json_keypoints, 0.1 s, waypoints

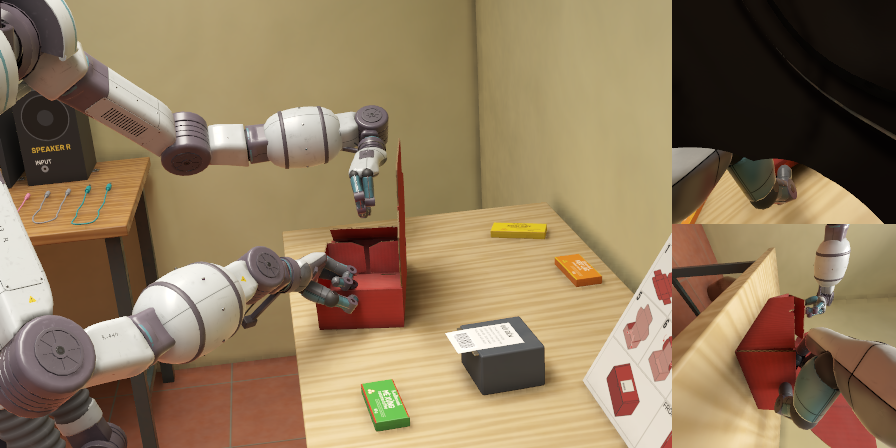R 633 18 66, 83 6 -56, 7 98 20, 0, tips 25 44 133, 28 69 135, 9 54 89. L 659 363 100, -3 -41 -91, 7 91 -41, 16, tips 24 -32 134, 26 -83 135, 9 -54 93. Base. Camera 641 -1610 823, -2 94 -35, 100 -1 -8
{"right": {"points": [534.0, 10.8, 132.8, 632.6, 7.8, 63.6, 633.9, 27.4, 67.5], "thumb": [24.6, 43.8, 132.6], "index": [27.5, 69.0, 134.8], "middle": [8.6, 53.6, 88.7]}, "left": {"points": [661.8, 411.4, 209.2, 659.9, 378.9, 92.4, 657.3, 346.2, 107.0], "thumb": [24.3, -32.3, 133.7], "index": [25.9, -83.2, 135.4], "middle": [8.5, -54.1, 92.8]}, "base": [0.0, 0.0, 0.000]}

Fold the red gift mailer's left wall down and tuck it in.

{"right": {"points": [534.1, 11.8, 133.3, 632.2, 7.8, 63.6, 633.8, 27.4, 67.6], "thumb": [25.4, 56.7, 126.8], "index": [30.0, 56.0, 127.4], "middle": [8.7, 54.0, 83.4]}, "left": {"points": [654.8, 386.1, 162.0, 652.9, 355.3, 44.7, 650.2, 322.3, 58.9], "thumb": [24.3, -32.2, 133.7], "index": [25.3, -82.5, 134.8], "middle": [8.5, -54.4, 91.9]}}
